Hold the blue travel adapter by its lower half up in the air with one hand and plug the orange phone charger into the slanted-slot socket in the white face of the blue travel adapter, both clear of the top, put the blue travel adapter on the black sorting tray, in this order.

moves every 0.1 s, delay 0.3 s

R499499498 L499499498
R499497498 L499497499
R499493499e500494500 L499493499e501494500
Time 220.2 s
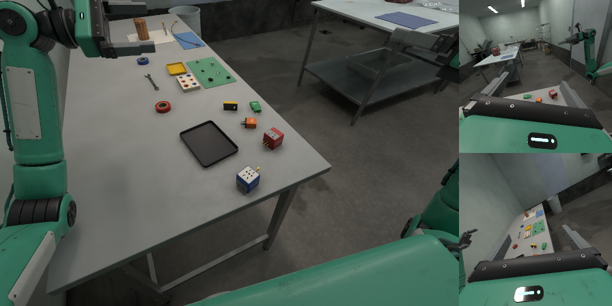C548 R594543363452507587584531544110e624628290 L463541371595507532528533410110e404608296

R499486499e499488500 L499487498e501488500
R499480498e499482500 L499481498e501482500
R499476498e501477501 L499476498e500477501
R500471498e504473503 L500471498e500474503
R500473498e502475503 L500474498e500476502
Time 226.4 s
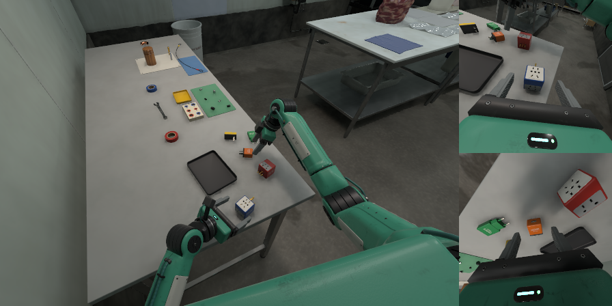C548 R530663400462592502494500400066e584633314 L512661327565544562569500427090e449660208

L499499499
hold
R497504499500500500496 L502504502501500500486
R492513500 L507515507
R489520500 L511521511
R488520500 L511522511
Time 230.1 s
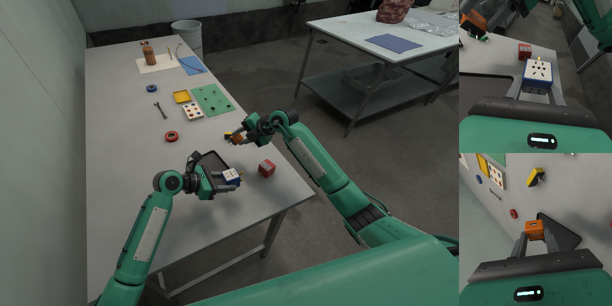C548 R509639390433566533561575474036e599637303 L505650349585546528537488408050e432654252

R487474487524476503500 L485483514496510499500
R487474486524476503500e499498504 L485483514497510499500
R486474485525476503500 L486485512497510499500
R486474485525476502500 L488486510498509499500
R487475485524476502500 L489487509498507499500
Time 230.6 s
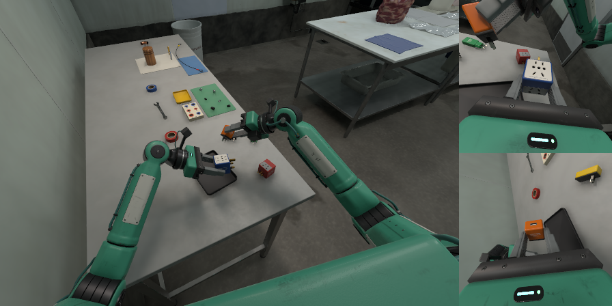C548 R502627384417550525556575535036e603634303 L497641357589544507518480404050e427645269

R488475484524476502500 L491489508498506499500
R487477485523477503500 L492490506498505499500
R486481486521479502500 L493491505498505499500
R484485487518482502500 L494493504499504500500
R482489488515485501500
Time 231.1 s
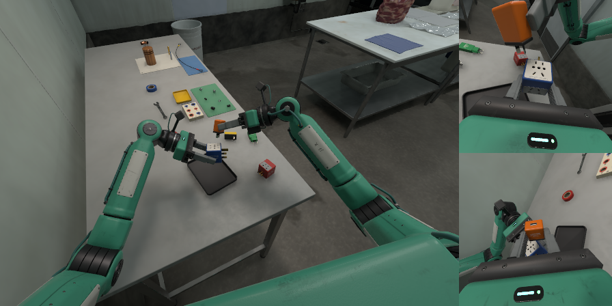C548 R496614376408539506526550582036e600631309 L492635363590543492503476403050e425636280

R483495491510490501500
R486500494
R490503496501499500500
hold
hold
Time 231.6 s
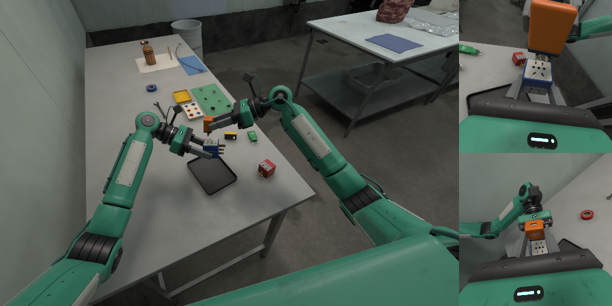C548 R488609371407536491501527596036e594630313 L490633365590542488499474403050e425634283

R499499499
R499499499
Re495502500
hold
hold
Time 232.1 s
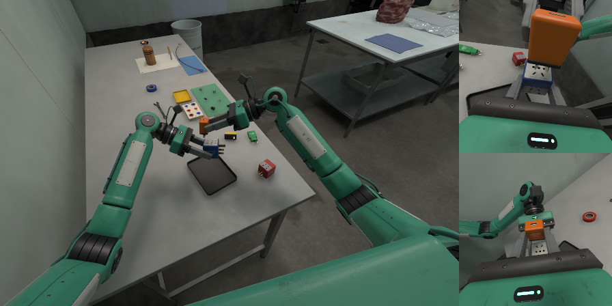C548 R486609371407537491501527596036e593630314 L490633365590542488499474403050e425634283

R503502498500497498500
R506505497500494497500
R505507497
R502507496
R500504497
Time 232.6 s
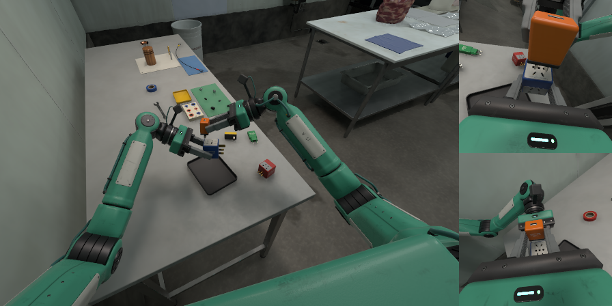C548 R487611371409539487498527596036e592630314 L490633365590542488499475403050e425634283

hold
R499499498
hold
hold
hold
R500501499
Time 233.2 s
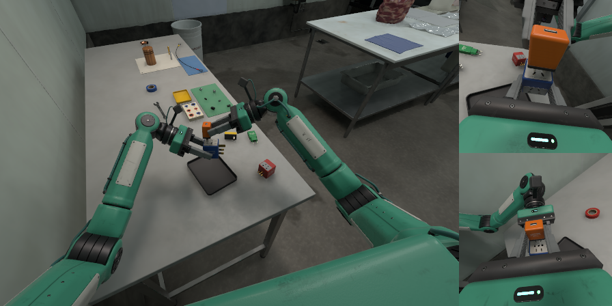C548 R488613370409539486497527596036e593630313 L490633365590542488499474403050e425634283

R500502498
R500503498
R500502498
R499503498
R499503497
L499498499500500499500
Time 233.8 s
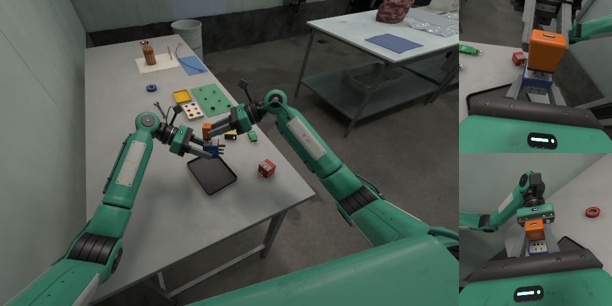C548 R488614370409539486497527596036e593631313 L490633365590542488499474403050e425634283

hold
hold
R500504497501499499500
R499508496501499498500
R499511495
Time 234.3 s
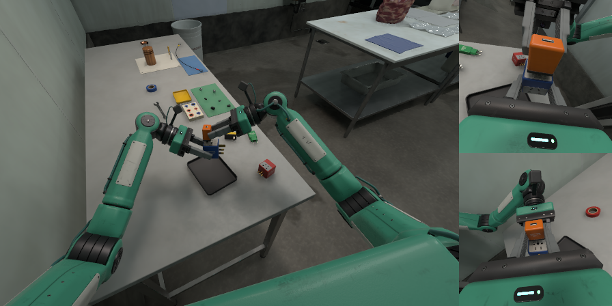C548 R488615370409539486497527596036e593631312 L490633365590542488499474403050e425634283

R500512495
R500513495
R500513495
R499512495
R499509496 L499493500
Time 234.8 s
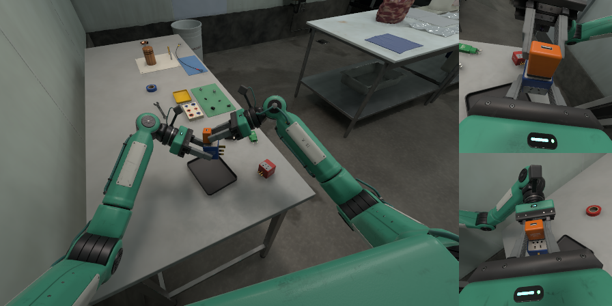C548 R488619369409538486496526597036e594633310 L490635364590543488499474403050e425634282

R499504497
R499497499500499497500
R499493500
R499493500
R500495500
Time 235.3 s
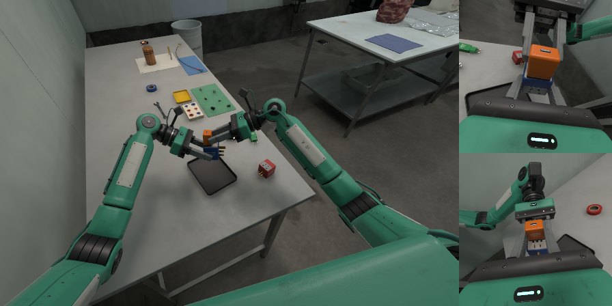C548 R488619369409539486496526597036e594633310 L490634364590542488499474403050e425634282

hold
R500497499
hold
R500497499500500500533
hold
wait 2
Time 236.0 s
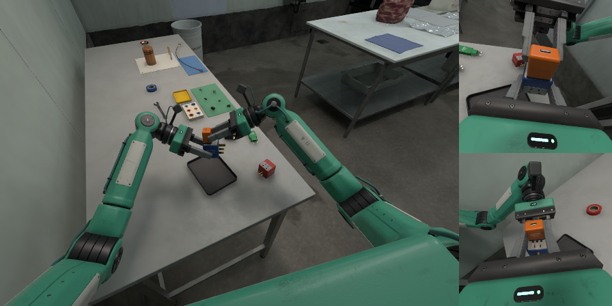C548 R488618369410541486496526597036e594631312 L490633365590541488499474403050e425634283

R502499499
R513494501 L499500499
R526488502 L499502500501498500500
R532485503e515494498 L498510503504495501500
R531485503 L496518505506491501500
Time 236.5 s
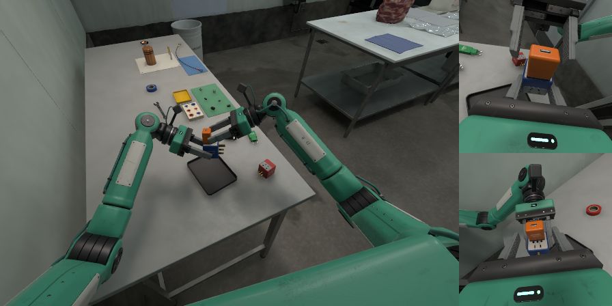C548 R489617369410541485496526596069e595631312 L490633365590542488499474403050e425634283

R526487502 L493525507507488501500
R522489501 L492528509508487501500
R520490501 L491532511509485502500
R518491501499500501500 L490536512510484503500
R511494500 L490537511510483503500
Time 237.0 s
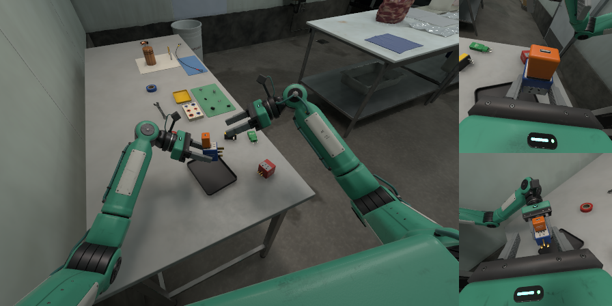C548 R504610371410541486496526596069e604627311 L488642368590544504513483402050e424640275

R504497499500499500500 L491535510510484502500
L494522506507490501500
hold
L499499500500499500500
hold
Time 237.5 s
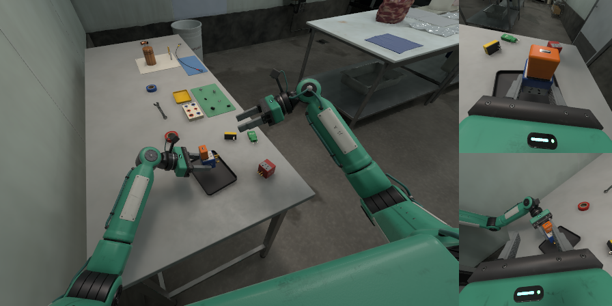C548 R511608372410540485495527596069e607626311 L484661374582544536540500408050e427648263

hold
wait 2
R498499498
R498500498
hold
hold
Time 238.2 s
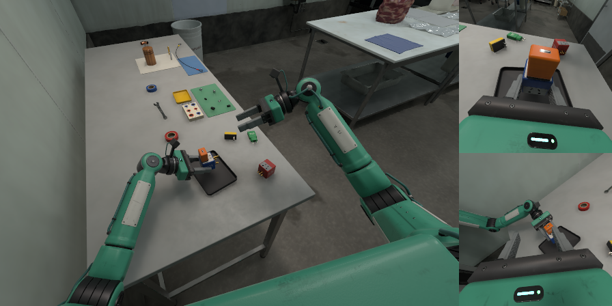C548 R510608372410540485495527596069e607626311 L483662374582544537541501409050e427648262

hold
L500507498
L501515498
L502519498501500499500
L501517498
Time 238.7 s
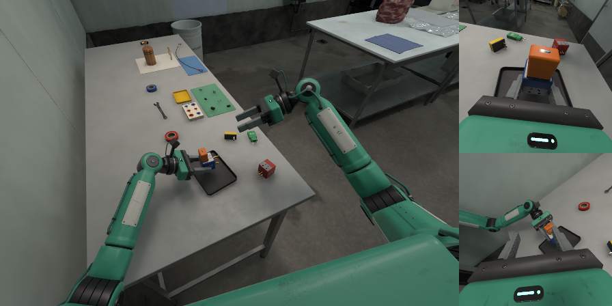C548 R510608372410540485495527596069e607626310 L484663374582544537541501409050e427649262

L500514498
L499510499
L499507499
L499504499
hold
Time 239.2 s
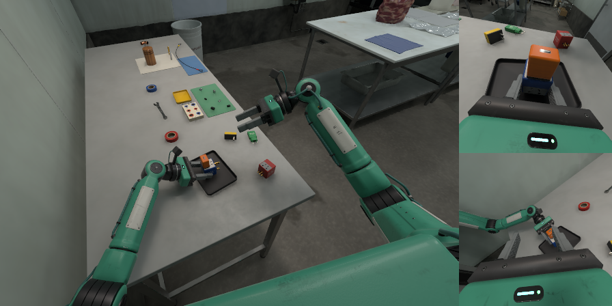C548 R510608372410540485495527596069e607626310 L484672374582543538541501409050e429649261

L500500498
hold
hold
L499500499500500500522
hold
hold
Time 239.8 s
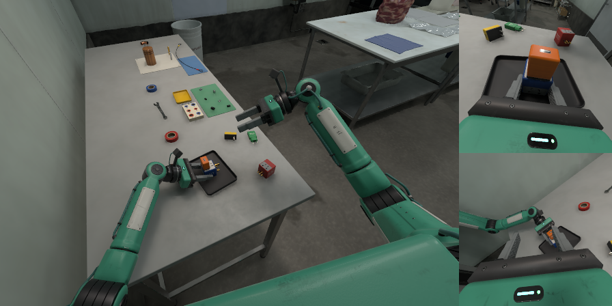C548 R510608372410540485495527596069e607626311 L484673374582543538541501409050e430650261

hold
L499496498
L493486496
L486474493
L481465491
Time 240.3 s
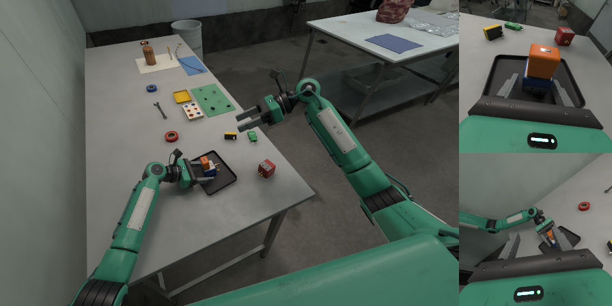C548 R510608372410540485495527596069e607626310 L484673374582543538541501409072e430650261

L478462489
L477460488
L477459488
L476458488
L476459488e478494501
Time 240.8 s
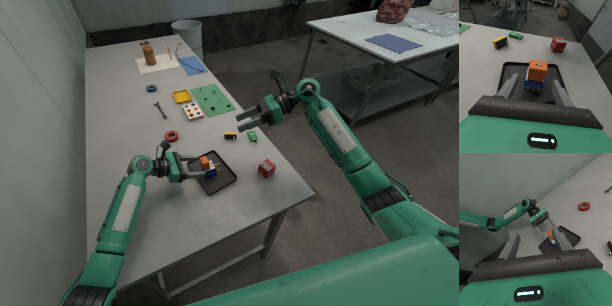C548 R510608372410540485495527596069e607626311 L475656370582543538541501409072e422649258

L484473492e484495501
L494490496
hold
hold
hold
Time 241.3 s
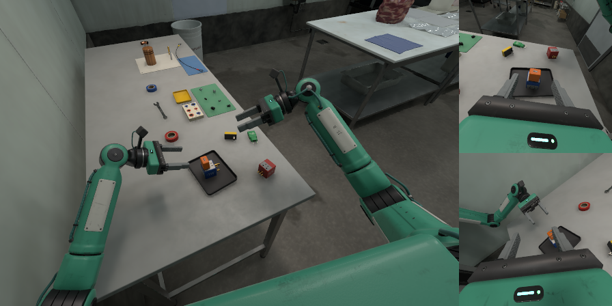C548 R510608372410540485495527596069e607626311 L466641366582543538541501409072e414647258

hold
hold
L499499499501500500500
hold
hold
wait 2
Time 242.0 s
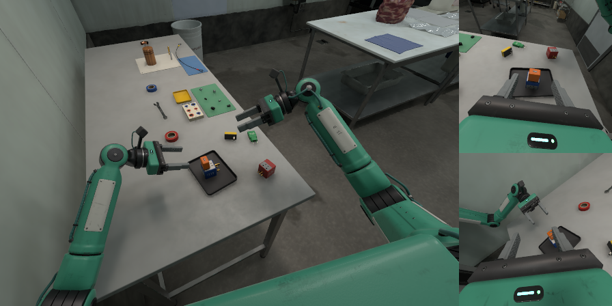C548 R510608372410540485495527596069e607626311 L466641366582543538541501409072e413647257

hold
hold
hold
hold
hold
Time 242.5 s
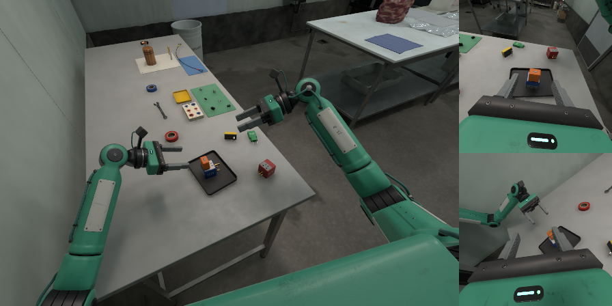C548 R510608372410540485495527596069e607626311 L466641366582543538541502409072e413647257

hold
hold
hold
hold
hold
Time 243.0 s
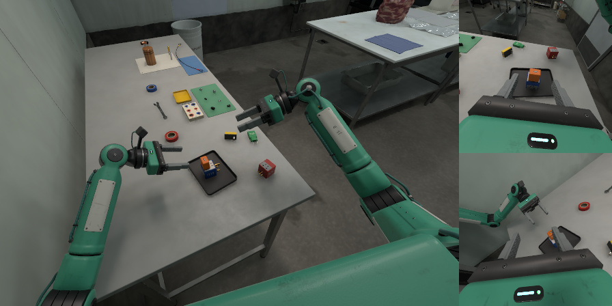C548 R510608372410540485495527596069e607626311 L466641366582543538541502409072e413647257

done
